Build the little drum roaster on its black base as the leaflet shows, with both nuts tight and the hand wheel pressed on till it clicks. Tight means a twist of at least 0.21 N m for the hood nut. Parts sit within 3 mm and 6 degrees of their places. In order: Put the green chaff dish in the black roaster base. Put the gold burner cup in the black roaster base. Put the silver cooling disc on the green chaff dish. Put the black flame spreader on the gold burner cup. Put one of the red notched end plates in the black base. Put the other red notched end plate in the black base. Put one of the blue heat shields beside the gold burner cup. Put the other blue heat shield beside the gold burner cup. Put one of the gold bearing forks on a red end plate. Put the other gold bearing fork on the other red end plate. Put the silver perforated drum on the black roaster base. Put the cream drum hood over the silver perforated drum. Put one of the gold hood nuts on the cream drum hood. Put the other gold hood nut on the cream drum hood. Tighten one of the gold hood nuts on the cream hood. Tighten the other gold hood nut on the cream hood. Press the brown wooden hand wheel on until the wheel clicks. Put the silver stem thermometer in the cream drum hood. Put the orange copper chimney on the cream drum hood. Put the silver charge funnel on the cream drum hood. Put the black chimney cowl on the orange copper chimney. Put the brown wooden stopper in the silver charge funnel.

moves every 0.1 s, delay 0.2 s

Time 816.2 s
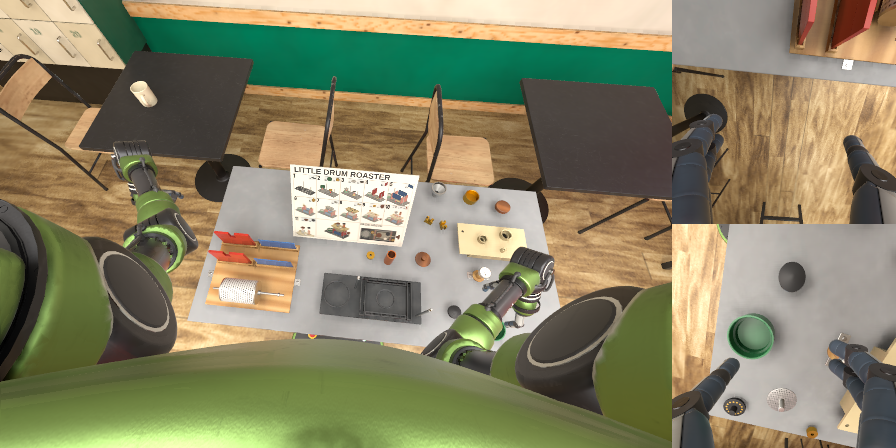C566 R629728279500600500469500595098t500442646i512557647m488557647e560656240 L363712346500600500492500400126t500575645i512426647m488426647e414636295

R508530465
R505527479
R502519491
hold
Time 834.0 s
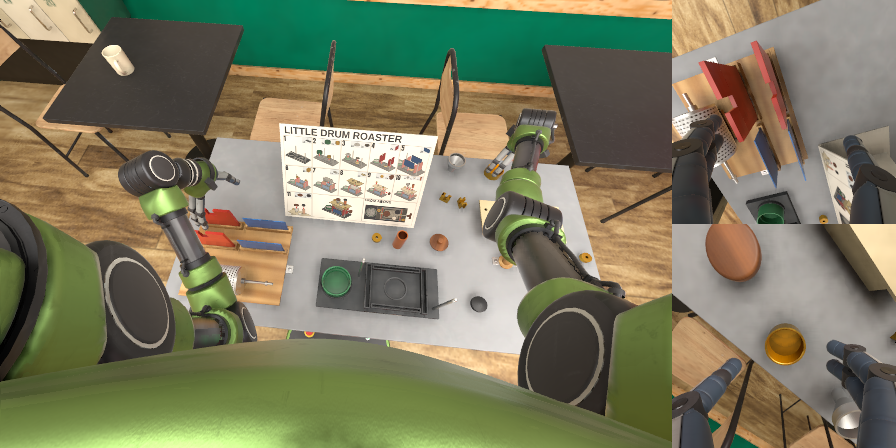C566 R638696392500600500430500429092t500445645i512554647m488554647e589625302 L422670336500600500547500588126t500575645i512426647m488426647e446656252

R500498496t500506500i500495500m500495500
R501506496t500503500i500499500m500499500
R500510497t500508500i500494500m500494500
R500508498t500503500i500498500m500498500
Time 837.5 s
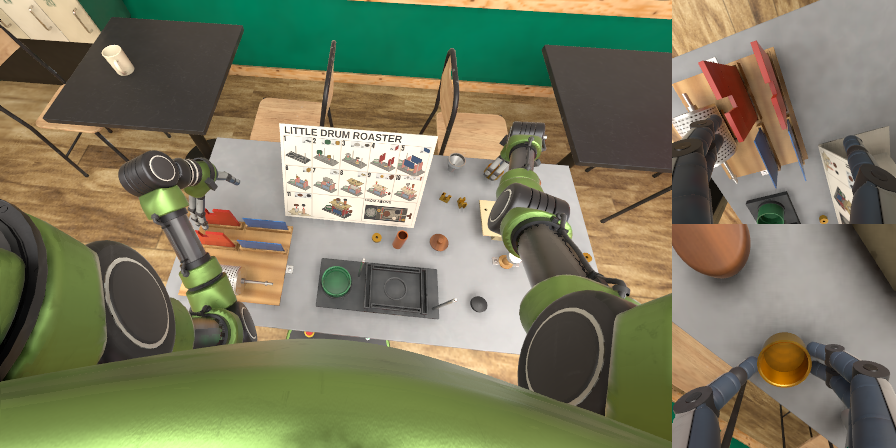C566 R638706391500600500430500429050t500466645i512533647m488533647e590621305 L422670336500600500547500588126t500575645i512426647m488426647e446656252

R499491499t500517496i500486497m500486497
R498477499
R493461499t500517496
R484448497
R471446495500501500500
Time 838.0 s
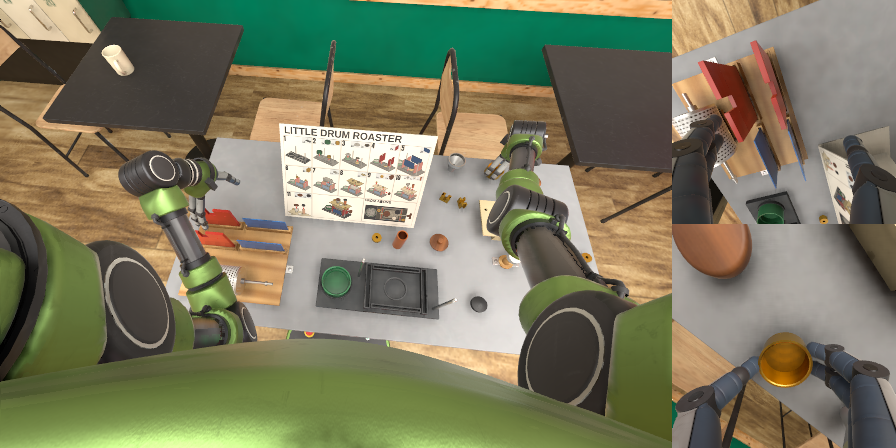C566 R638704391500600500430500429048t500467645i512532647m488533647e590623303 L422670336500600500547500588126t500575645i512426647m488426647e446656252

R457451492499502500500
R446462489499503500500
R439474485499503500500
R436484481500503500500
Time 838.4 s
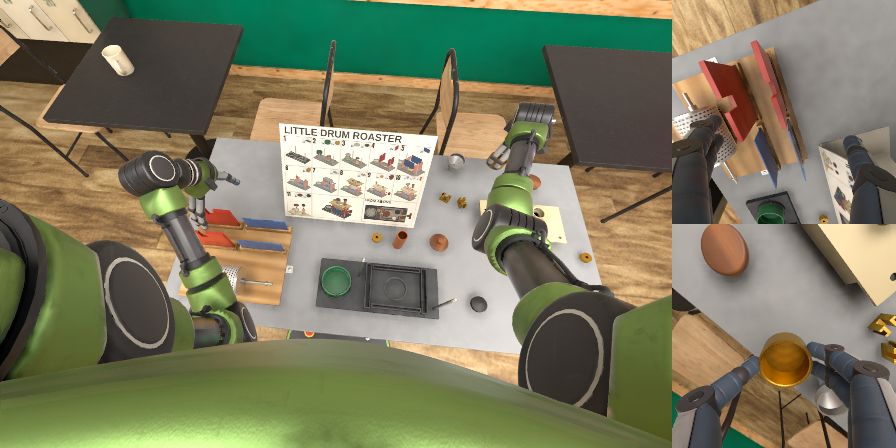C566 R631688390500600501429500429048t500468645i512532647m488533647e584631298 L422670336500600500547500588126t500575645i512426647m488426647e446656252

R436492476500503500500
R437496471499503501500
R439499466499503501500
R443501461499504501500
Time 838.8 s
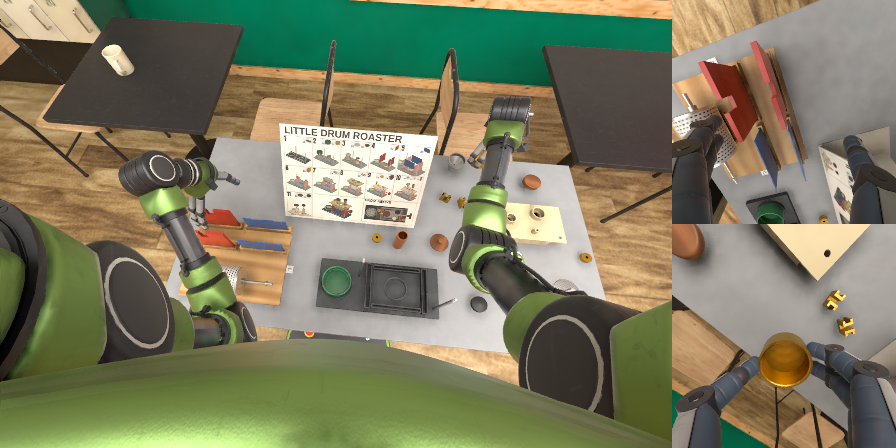C566 R611681384501600501427501432048t500468645i512532647m488533647e574640290 L422670336500600500547500588126t500575645i512426647m488426647e446656252

R447502455
R452502450500504500500
R457501445
R463501441499503500500
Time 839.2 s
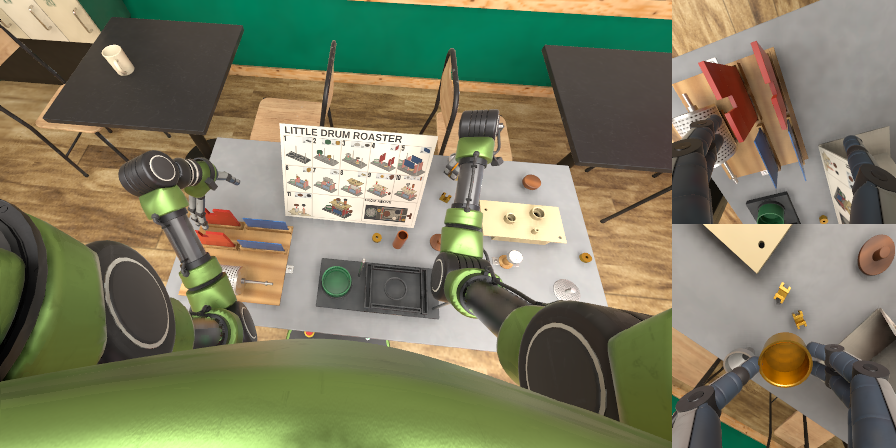C566 R592681372500600500424500434048t500468645i512532647m488533647e565647278 L422670336500600500547500588126t500575645i512426647m488426647e446656253

R469502438499503501500
R475502435499504501500
R480502433499504500500
R484502433499504500500
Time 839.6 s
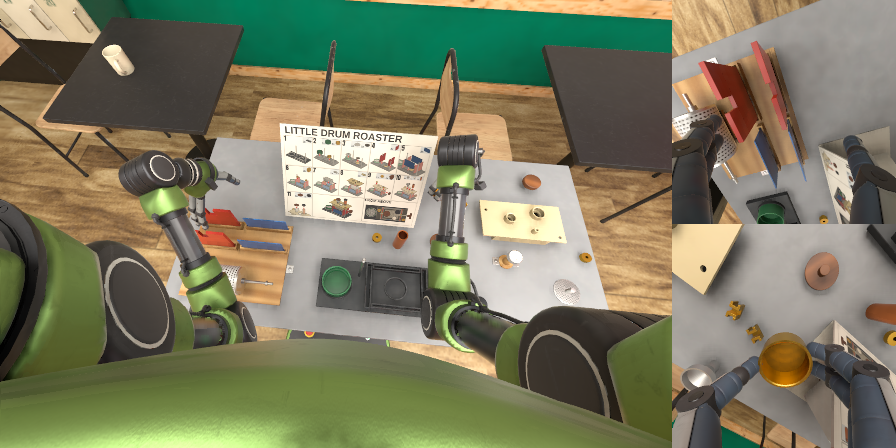C566 R579681354500600501422501437048t500468645i512532647m488533647e560654261 L422670336500600500547500588126t500575645i512426647m488426647e446656253

R489502432499503500500
R493501439499503501500
R496501450
R499500466
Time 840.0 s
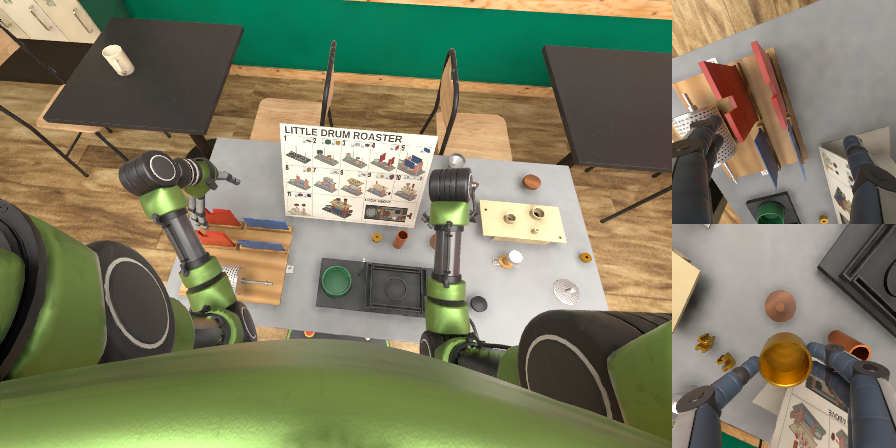C566 R574682332500600501420501441048t500468645i512532647m488533647e559656240 L422670336500600500547500588126t500575645i512426647m488426647e446656253

R500500482500501500500
hold
R500500497
hold
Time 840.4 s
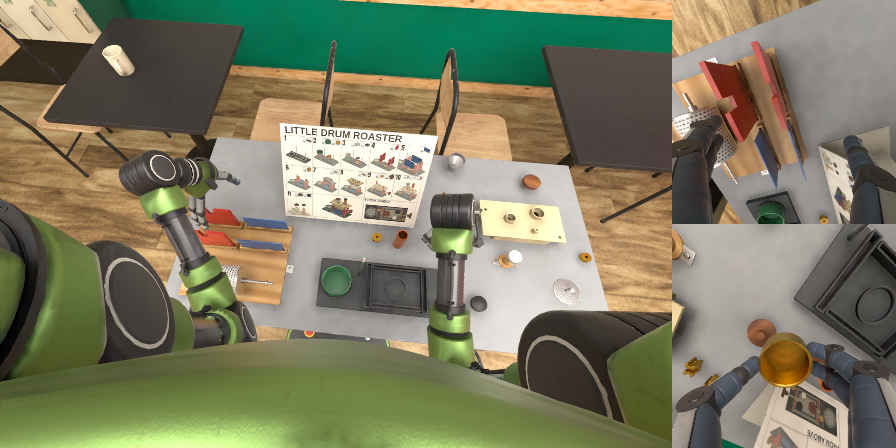C566 R573682320500600500419500442048t500468645i512532647m488533647e559655228 L422670337500600500547500588126t500575645i512426647m488426647e446656253

hold
hold
hold
hold
R501500499
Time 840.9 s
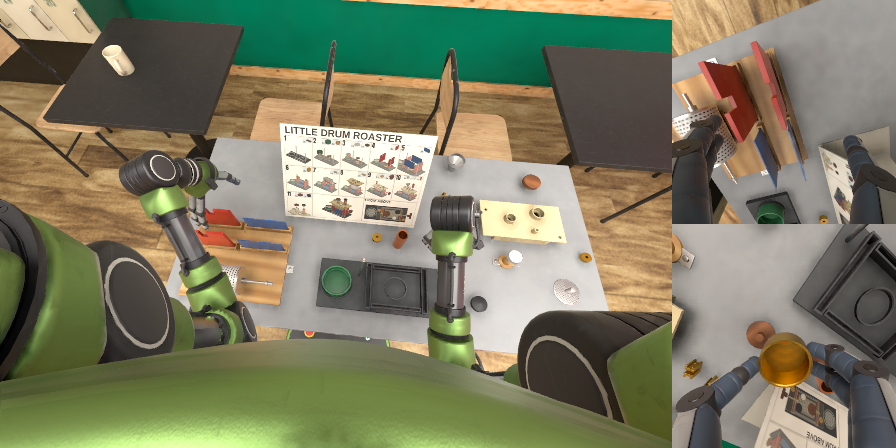C566 R573682319500600500418500442048t500468645i512532647m488533647e559655227 L422670337500600500547500588126t500575645i512426647m488426647e446656253

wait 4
R500495499e500496501 L500495499e500496500
R500488499e500489501 L500489499e500489500
R500480500e500481501 L500480499e500481500
R500472499e500476502 L500472499e500475501
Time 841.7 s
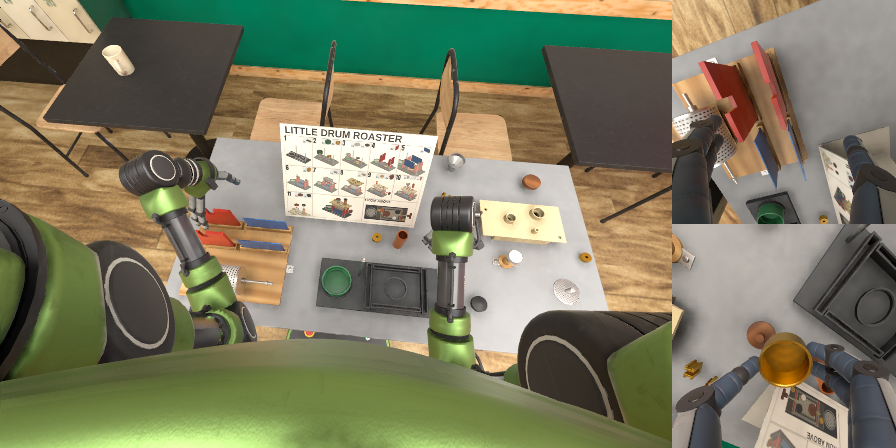C566 R573683319500600500418500442048t500468645i512532647m488533647e559655227 L422670337500600500547500588126t500575645i512426647m488426647e446656253

R500467499e500473503 L500467499e499473503
R500466499e500473503 L500467499e499472503
R501469499e500473502 L500469499e499472501
R501471499e500473501 L501472499e500473500
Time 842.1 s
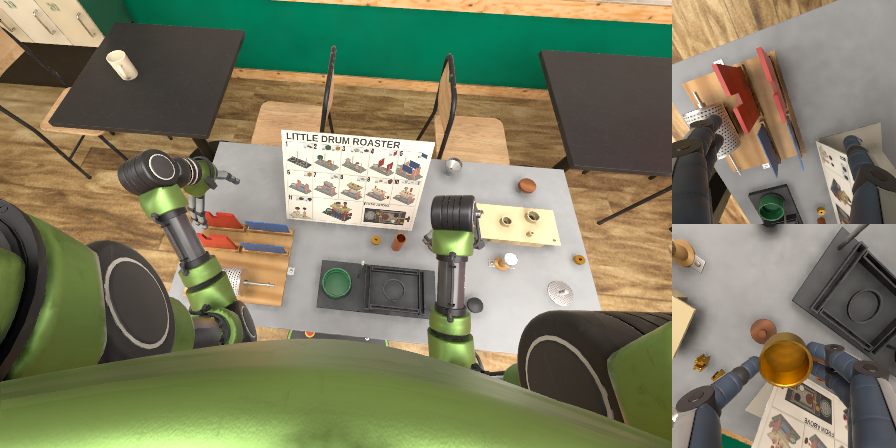C566 R573682319500600500418500442048t500468645i512532647m488533647e559655227 L422669337500600500547500588126t500575645i512426647m488426647e446656254

R500473499e500473501 L501473499e500473499
R500473499e500473501 L501473499e500473500
R500472499e500473501 L500472499e500473500
R500473499e500473501 L500473499e500473500
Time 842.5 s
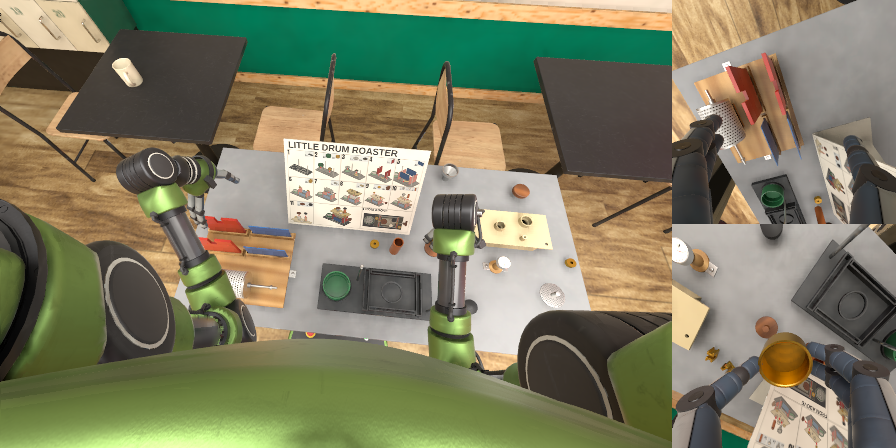C566 R573681319500600500418500442048t500468645i512532647m488533647e559655228 L422668337500600500547500588126t500575645i512426647m488426647e446656254

R500474499e500473500 L500474499e500473499
R500479499e500473498 L500479498e502473497
R500486499e500480498 L500486498e502480497
hold
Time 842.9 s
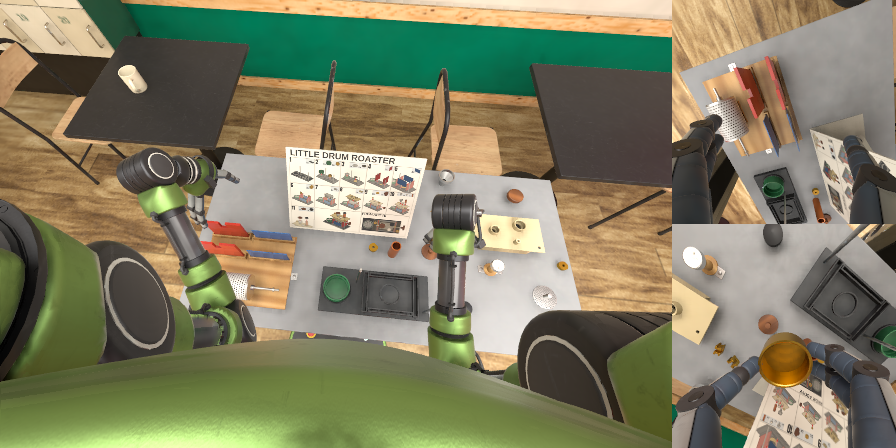C566 R573681319500600500418500442048t500468645i512532647m488533647e559655228 L422668337500600500547500588126t500575645i512426647m488426647e446656254

hold
hold
R494507492
R487516485
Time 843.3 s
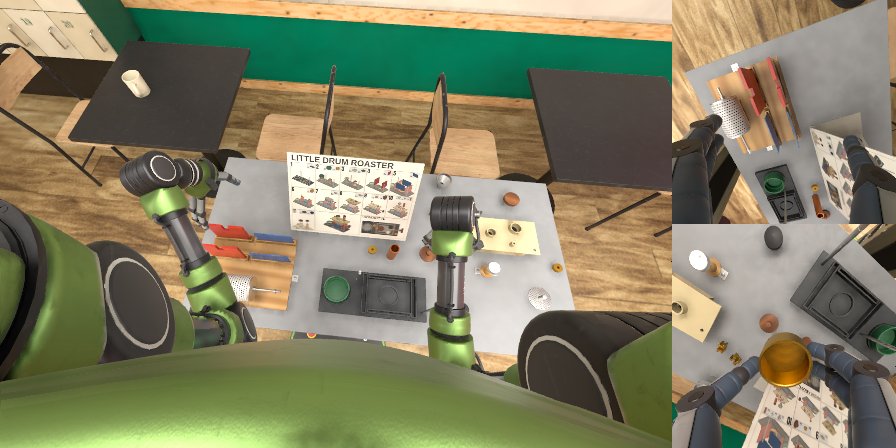C566 R573683319500600500418500442048t500468645i512532647m488533647e559655227 L422670336500600500547500588126t500575645i512426647m488426647e446656253

R479528475 L500499499
R473535469
R470539465
R468541464
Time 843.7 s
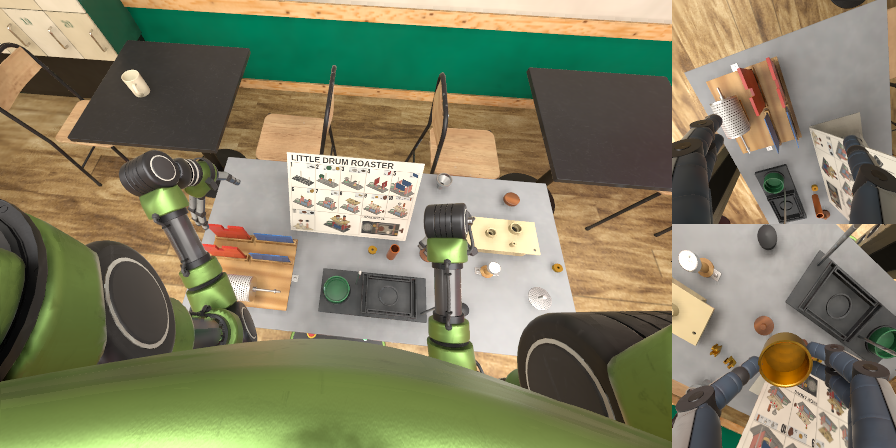C566 R570687315500600500418500442048t500468645i512532647m488533647e559654221 L422670336500600500547500588126t500575645i512426647m488426647e446656253

R468542464
R468542464
R469542464
R469542464
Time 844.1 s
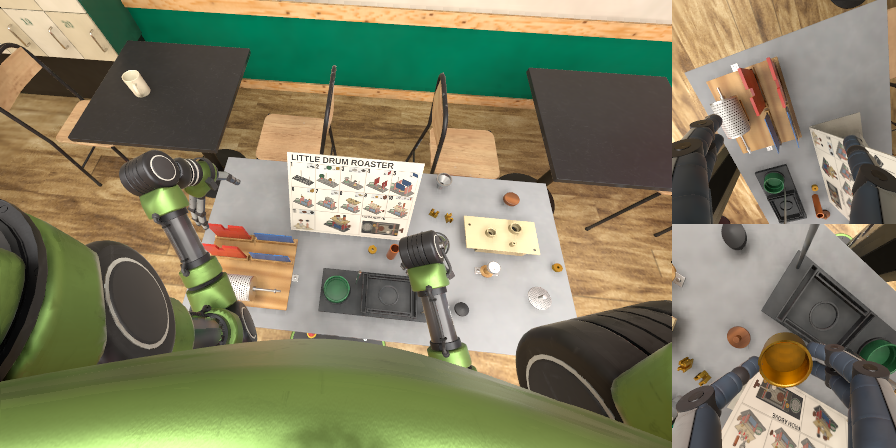C566 R560701304500600500418500442048t500468645i512532647m488533647e566651210 L422670337500600500547500588126t500575645i512426647m488426647e446656253

R472543467
R476544472499500501500
R484539481
R491531489
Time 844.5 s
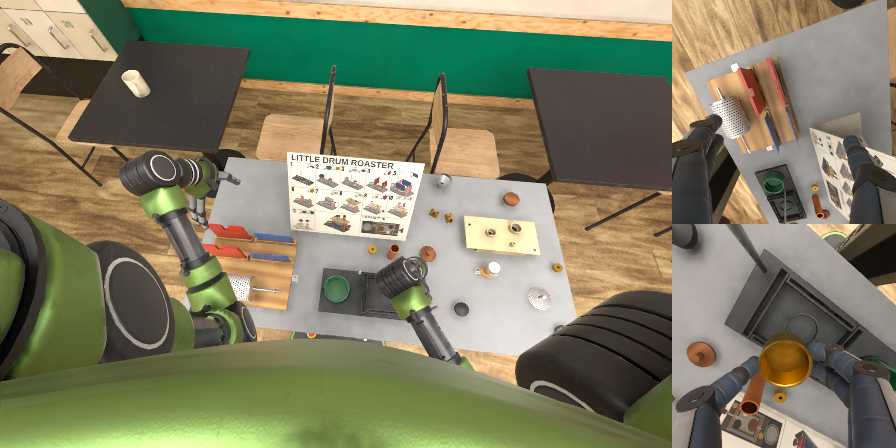C566 R549715293500600501418501442048t500468645i512532647m488533647e577649208 L422670337500600500547500588126t500575645i512426647m488426647e446656253

R496518495
R499509498
hold
hold
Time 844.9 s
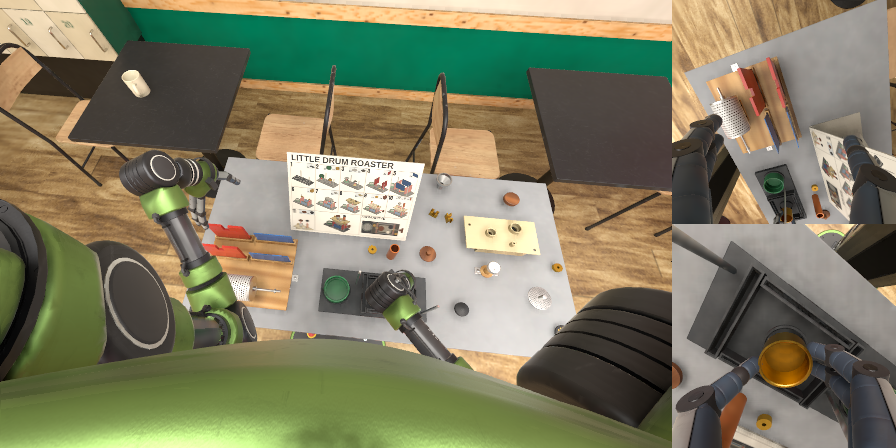C566 R545727288500600500418500442048t500468645i512532647m488533647e580649210 L422670337500600500547500588126t500575645i512426647m488426647e446656253

R500499499
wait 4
R500500500
R500502500501500500500
R500504500
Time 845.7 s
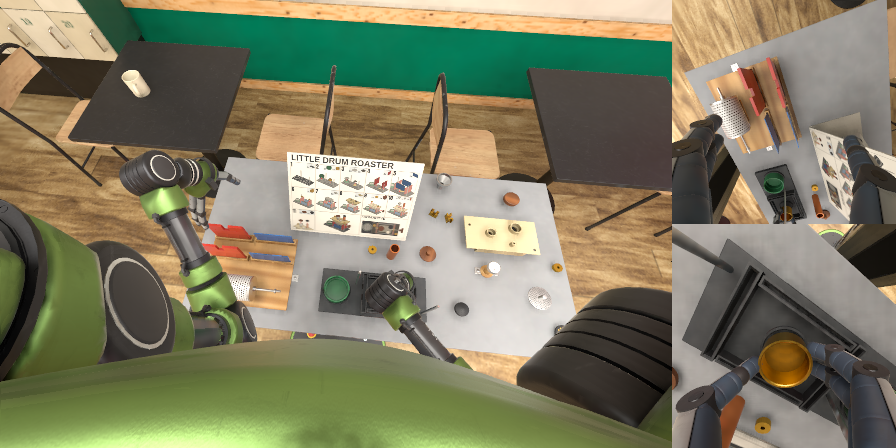C566 R545727288500600499418499442048t500468645i512532647m488533647e580649210 L422670337500600500547500588126t500575645i512426647m488426647e446656253

R500505500
R500505500
R500505500
R500506500
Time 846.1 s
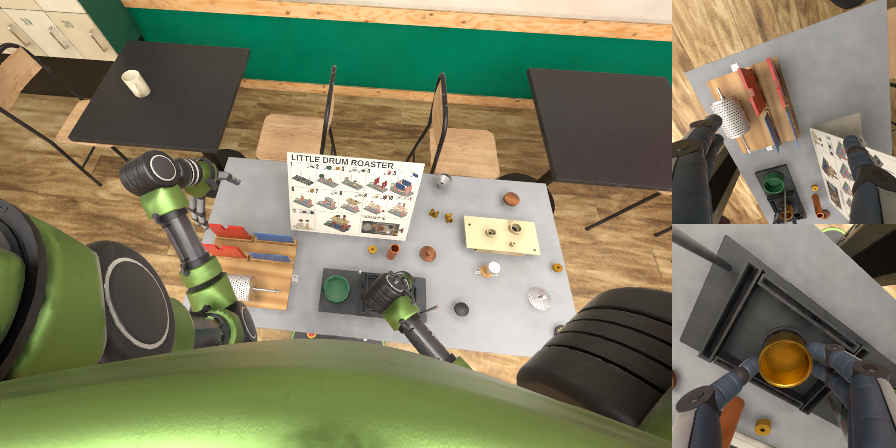C566 R545729288500600500418500442048t500468645i512532647m488533647e580649211 L422670337500600500547500588126t500575645i512426647m488426647e446656253

R500506499
R500505499
R500504499
R500503499
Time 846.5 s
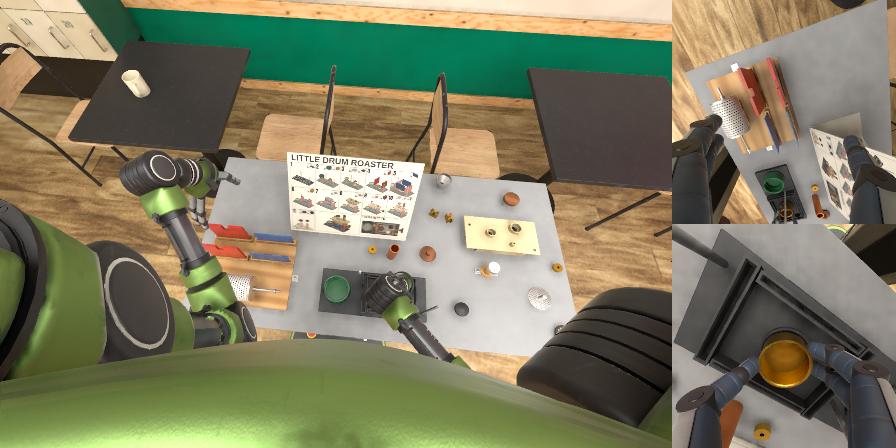C566 R545731288500600500418500442048t500468645i512532647m488533647e579649211 L422670337500600500547500588126t500575645i512426647m488426647e446656253

hold
hold
hold
R500500499t500513497i500490498m500489498
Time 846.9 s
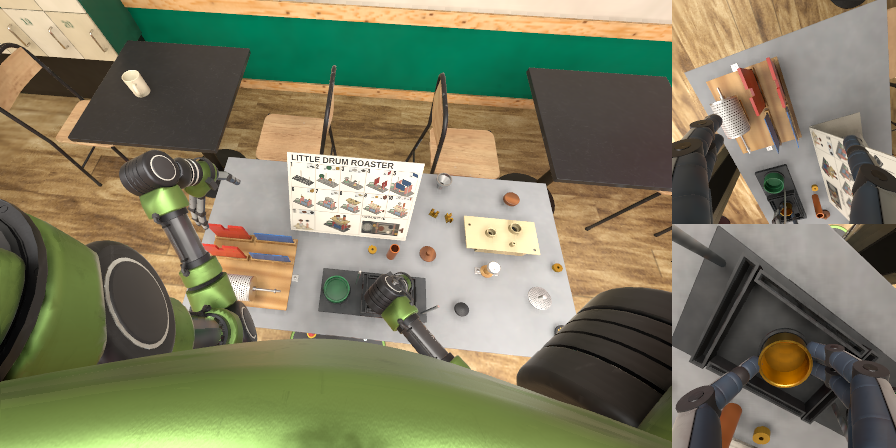C566 R545732288500600500418500442048t500468645i512532647m488533647e579649211 L422670337500600500547500588126t500575645i512426647m488426647e446656253

Rt500504499i500496499m500496499
Rt500499500i500501500m500501500
Rt500498500i500502500m500502500
Rt500497500i500503500m500503500
Rt500496500i500504500m500504500
Rt500494500i500506500m500505500
hold
Ri500503500
hold
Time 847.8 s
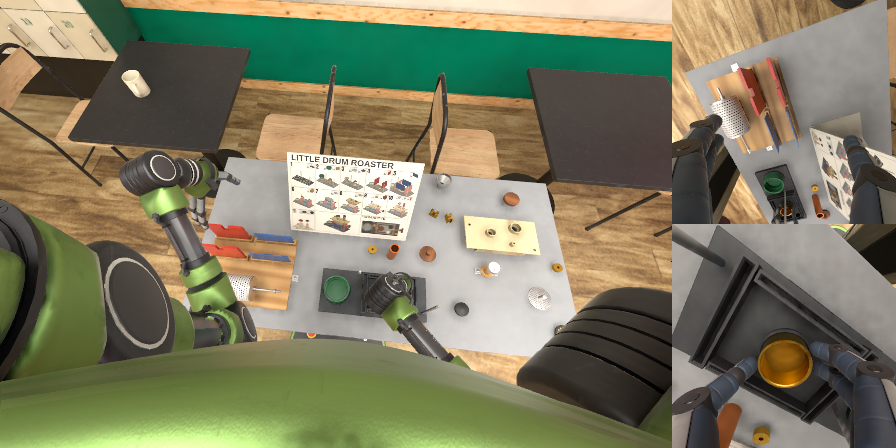C566 R545732288500600500418500442059t500462645i512537647m488538647e579649211 L422670337500600500547500588126t500575645i512426647m488426647e446656253

R501497500
R501485500
R505472502500502500500
R519469511500507500500
R535473521500514500500
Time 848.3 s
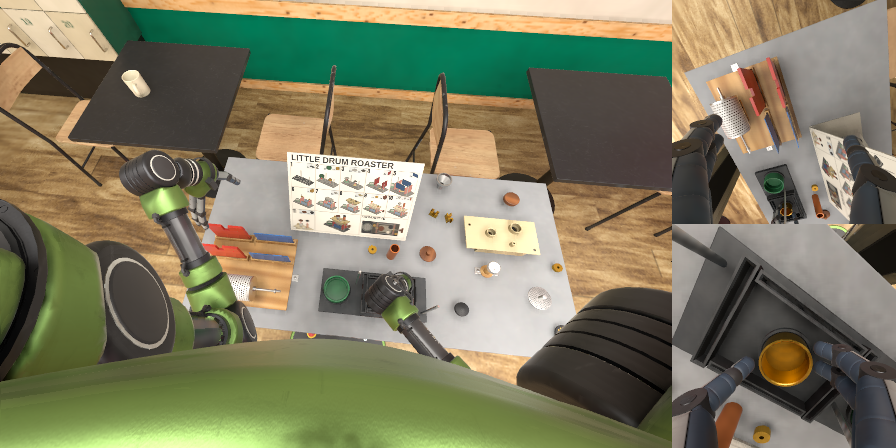C566 R545731288500600500418500442064t500459645i512540647m488540647e579649211 L422670337500600500547500588126t500575645i512426647m488426647e446656253

R549483527500518500500
R557490530500521499500
R561496529500522499500
R564498527500522499500
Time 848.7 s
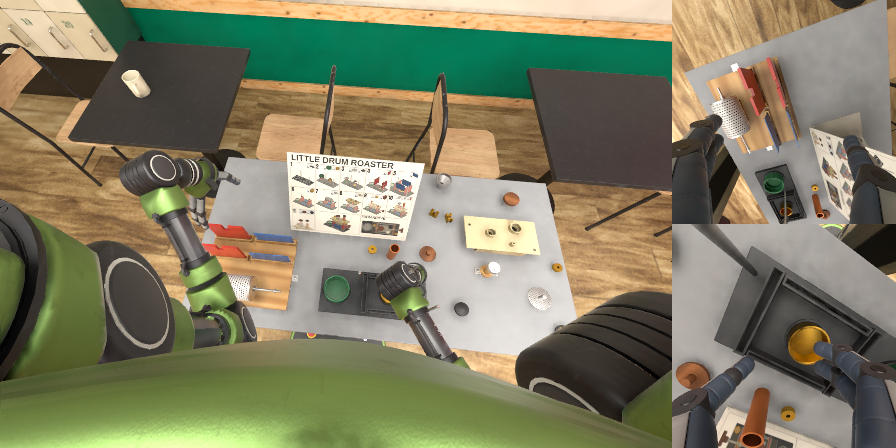C566 R554722294499600500412499453064t500459645i512540647m488540647e572649208 L422670337500600500547500588126t500575645i512426647m488426647e446656253

R566498524501522499500
R568498521501523499500
R569498517500523499500
R569499514500523499500
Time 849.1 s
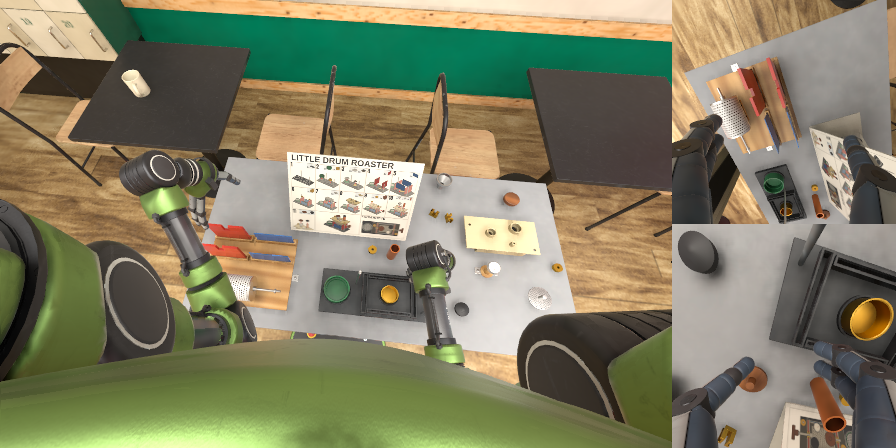C566 R574721304499600500403499476064t500459645i512540647m488540647e559653214 L422670337500600500547500588126t500575645i512426647m488426647e446656253

R569499509500522498500
R570498505500522498500
R570498500500522499500
R570498496500523499500
